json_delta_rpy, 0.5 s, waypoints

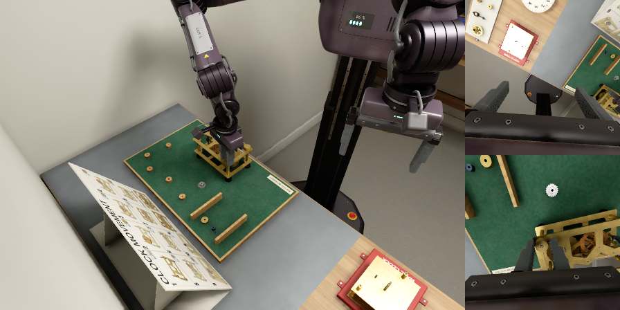R 394 -306 116, 0 0 -100, -54 -84 0, 26. L 540 62 407, 0 0 -100, 0 -100 0, 110. Base. Camera 999 -26 811, -64 -28 -71, -38 92 -2

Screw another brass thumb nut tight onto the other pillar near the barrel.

{"right": {"position": {"x": -0.3, "y": 0.6, "z": 0.1}, "rotation": {"roll": 0.0, "pitch": -0.1, "yaw": 37.5}}, "left": {"position": {"x": -0.1, "y": 0.3, "z": 0.1}}, "base": {"forward": 0.0, "left": 0.1, "turn_left": 0.0}}
